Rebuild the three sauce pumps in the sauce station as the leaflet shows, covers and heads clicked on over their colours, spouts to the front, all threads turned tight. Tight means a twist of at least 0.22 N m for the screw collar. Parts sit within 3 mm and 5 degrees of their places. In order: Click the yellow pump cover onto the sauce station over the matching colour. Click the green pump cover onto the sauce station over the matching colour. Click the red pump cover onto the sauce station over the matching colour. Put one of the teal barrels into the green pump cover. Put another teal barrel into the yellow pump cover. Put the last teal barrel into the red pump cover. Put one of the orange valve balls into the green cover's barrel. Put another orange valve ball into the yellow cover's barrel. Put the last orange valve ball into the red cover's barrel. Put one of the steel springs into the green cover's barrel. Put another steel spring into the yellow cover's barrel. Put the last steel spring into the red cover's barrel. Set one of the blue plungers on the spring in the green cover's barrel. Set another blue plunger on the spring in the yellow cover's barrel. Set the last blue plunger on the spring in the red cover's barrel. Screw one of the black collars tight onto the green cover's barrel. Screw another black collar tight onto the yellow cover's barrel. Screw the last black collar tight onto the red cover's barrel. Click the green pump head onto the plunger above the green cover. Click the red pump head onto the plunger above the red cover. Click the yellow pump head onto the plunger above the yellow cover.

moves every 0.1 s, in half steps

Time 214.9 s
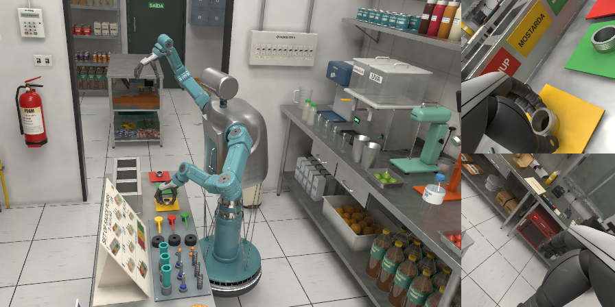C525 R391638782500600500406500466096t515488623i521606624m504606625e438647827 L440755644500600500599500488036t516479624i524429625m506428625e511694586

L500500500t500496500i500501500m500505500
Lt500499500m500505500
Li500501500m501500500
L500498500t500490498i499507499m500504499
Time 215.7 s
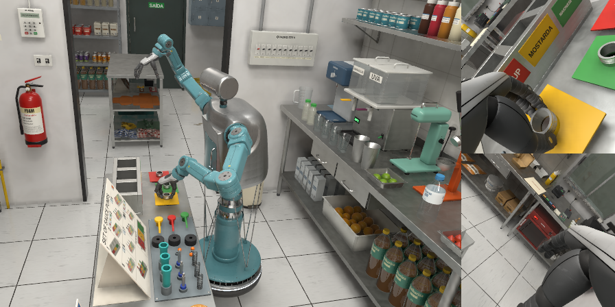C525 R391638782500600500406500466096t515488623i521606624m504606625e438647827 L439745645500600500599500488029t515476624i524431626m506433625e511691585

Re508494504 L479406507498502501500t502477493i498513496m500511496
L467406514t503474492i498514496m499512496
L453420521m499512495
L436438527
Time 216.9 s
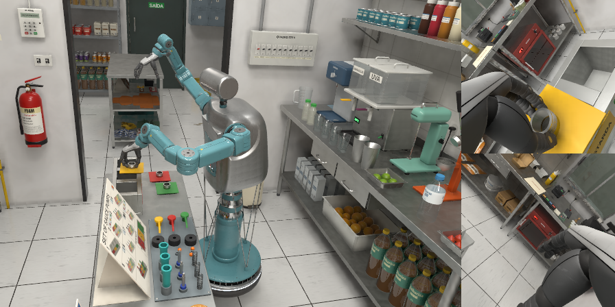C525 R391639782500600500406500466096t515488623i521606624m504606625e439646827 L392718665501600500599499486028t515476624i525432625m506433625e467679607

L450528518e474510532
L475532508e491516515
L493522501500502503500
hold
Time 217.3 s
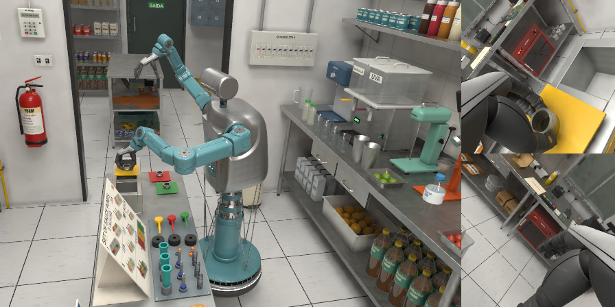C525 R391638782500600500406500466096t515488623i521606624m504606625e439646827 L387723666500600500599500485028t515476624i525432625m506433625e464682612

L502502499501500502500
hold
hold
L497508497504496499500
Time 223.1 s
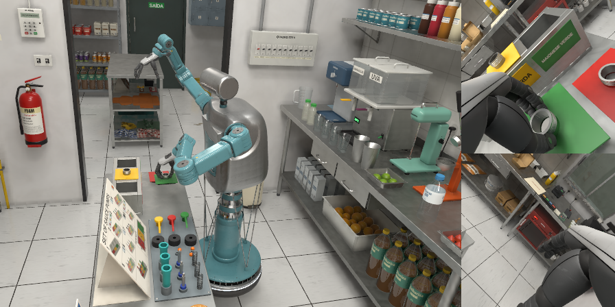C525 R391639782500600500406500466096t515488623i521606624m504606625e439646827 L431738684500600500598500522029t514476624i524432626m506432625e464696616

L446424513t504474492
L435434515
L420448519498502501500m499510496
L410458523
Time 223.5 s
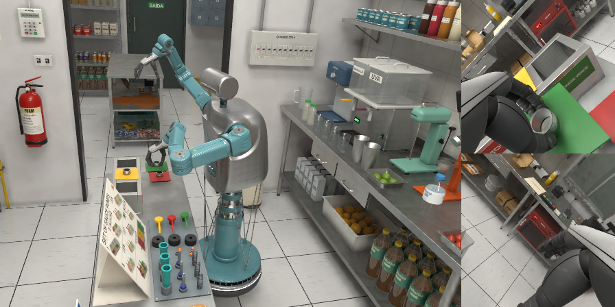C525 R391638782500600500406500466096t515488623i521606624m504606625e439646827 L418724687500600500598500521029t515476624i525432626m507433625e458687622

L404468525501502502500
L401476525
L400484523e475476549
L400492523500502503500e478478555
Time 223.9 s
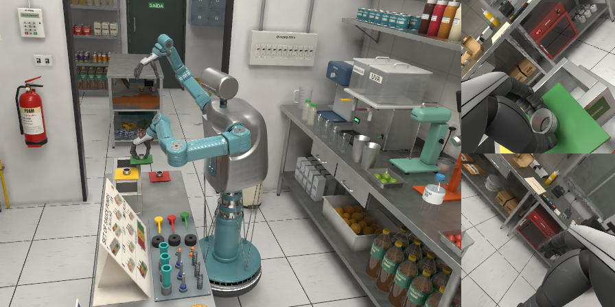C525 R391639782500600500406500466096t515488623i521606624m504606625e439646827 L400719692501600500598499521028t515476624i525432626m506433625e453682632

L408502521e481488555
L424512518i497516495e484486550
L451524510e491486530
L473526504e497486513
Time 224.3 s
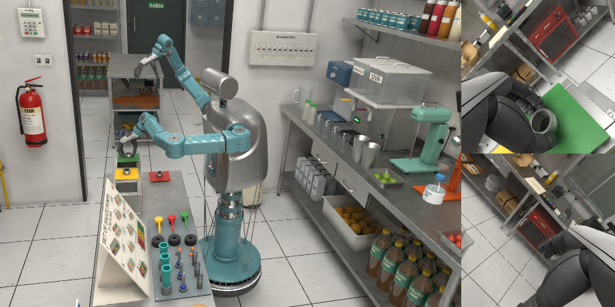C525 R391639782500600500406500466096t515488623i521606624m504606625e439646827 L382720696501600500598499520029t515476624i525432626m506433625e449678642

L491520502e500494503
hold
hold
hold
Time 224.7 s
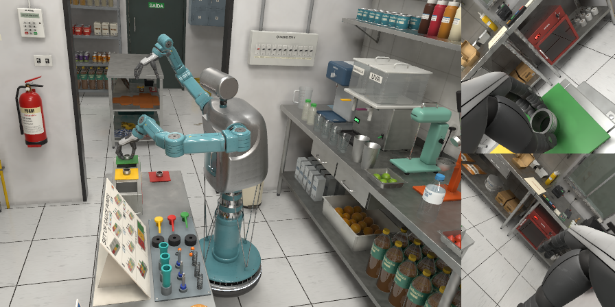C525 R391639782500600500406500466096t515488623i521606624m504606625e439646827 L380724697500600500598500520029t515476624i524432626m506433625e449678643

L499506496508502504500
L499512496515504506500
L499514496513502503500
L500514500
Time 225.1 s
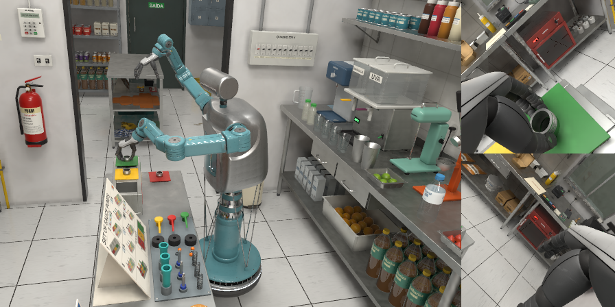C525 R391638782500600500406500466096t515488623i521606624m504606625e439646827 L380726696498600507598501518029t515476624i524432626m506433625e450681639

L500518500501500502500
L500518500
L502518499
L502520499
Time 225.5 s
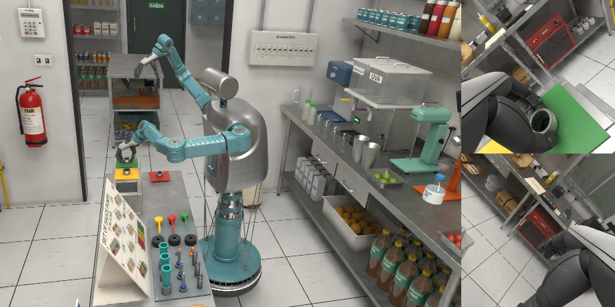C525 R391638782500600500406500466096t515488623i521606624m504606625e439646827 L379728696497600508598502518028t515476624i524432626m506433625e451683638

L500526500
L502532499
L502532499t503474492i498514496
hold
hold
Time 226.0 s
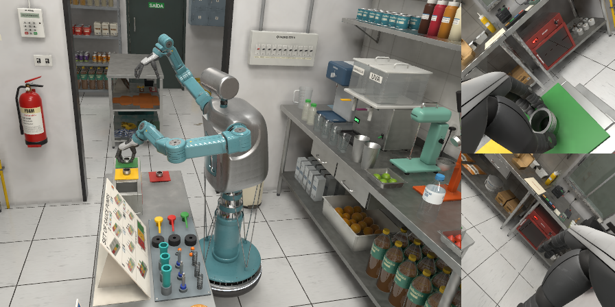C525 R392638782500600500406500466096t515488623i521606624m504606625e439646828 L379729696496600508598502518028t515476624i524432626m506433624e451683639

L502516499t501487497i499508498m500505498
L502502499t500501500i500501500m500501500
L502496499499500498500i500499500m500499500
L503492500t500501500i500499500m500499500
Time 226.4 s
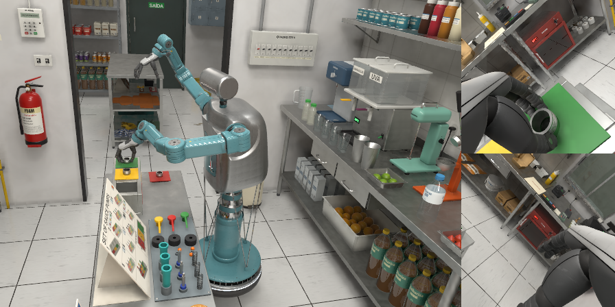C525 R391639782500600500406500466096t515488623i521606624m504606625e439646827 L379728696497600508598501518031t515478624i525431626m506432625e451683639

L504476502t500501500i500498500m500498500
L508460504t500503500i500498500m500498500e496470498
L525456511497498500500t500508500i499491499m500491500e497468497
L545462520t500510500i499488499m500487500
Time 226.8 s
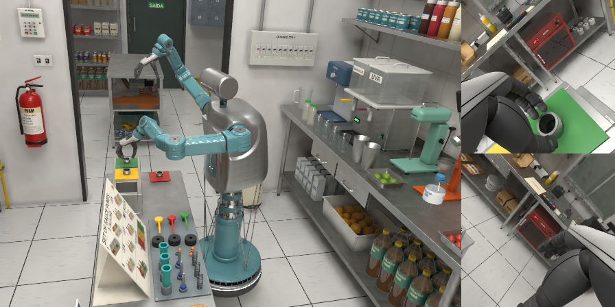C525 R391638782500600500406500466096t515488623i521606624m504606625e439646827 L382722697497600507598501519038t515481624i525427626m506428625e450678638

L565480529496498498500i499490499m500490500
L579500533
L586516535497498497500i500499500
L587528537497498497500e499512511
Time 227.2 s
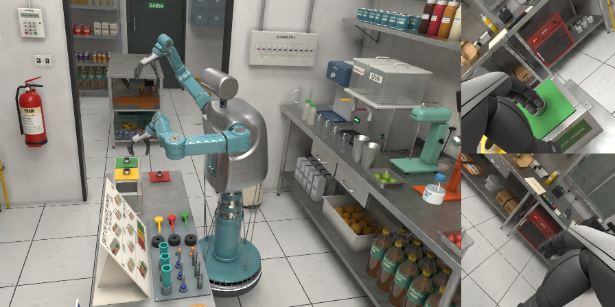C525 R391638782500600500406500466096t515488623i521606624m504606625e439646827 L395720703497600505598501520056t515488624i524417625m506418625e450679638

L585542536496498498500e497518518
L581552535496498498500i500501500e496526524
L567562528496498495500
L552568522496498495500
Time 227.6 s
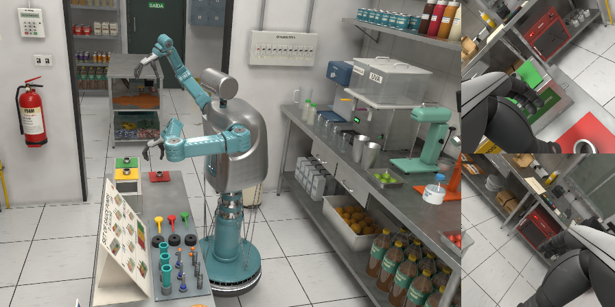C525 R391639782500600500406500466096t515488623i521606624m504606625e439646827 L413729710498600503598501521056t515489624i524417625m506418625e450684642

L535572518
L522570511497498500500e513562515
L511558504e519566510
L504540502499500498500e518554506
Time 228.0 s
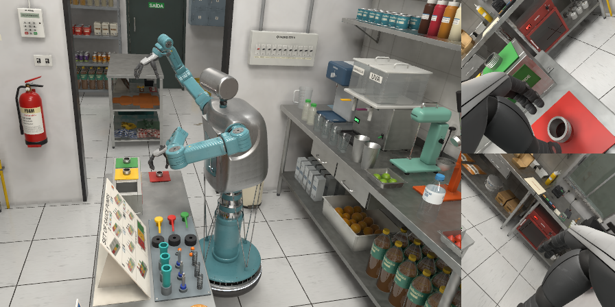C525 R391638782500600500406500466096t515488623i521606624m504606625e439646827 L420744713500600501597500523056t515489624i524418625m506418625e452696645

L500520500e510530502
L500508500
hold
hold
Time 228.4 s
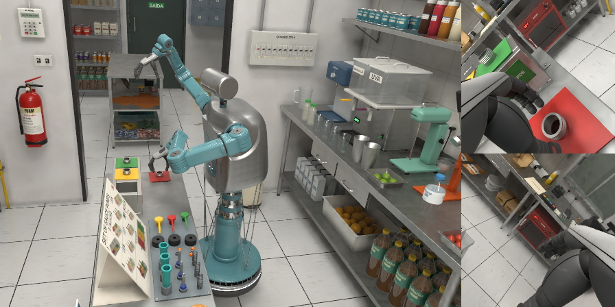C525 R391639782500600500406500466096t515488623i521606624m504606625e439646827 L420748713500600500597500522056t515489624i524418625m506418625e454700646

L497514500t500497500i500503500m500502500
L496528501t500494500i500505500m500505500e510522502
L496532501
L497526500t500495500i500505500m500505500
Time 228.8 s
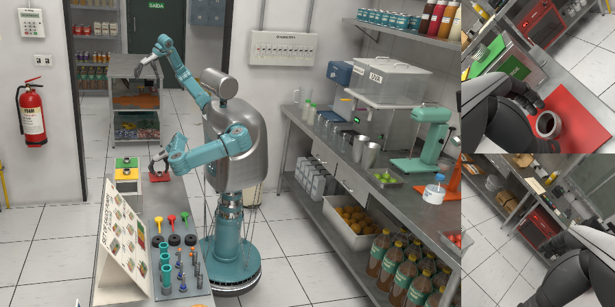C525 R391638782500600500406500466096t515488623i521606624m504606625e439646827 L420751713500600500597500522049t515485624i524421625m506421625e455703646

L500518500t500496500i500505500m500504500
L500512500t500496500m500504500
Li500504500m500504500
L500502500t500497500i500504500m500504500
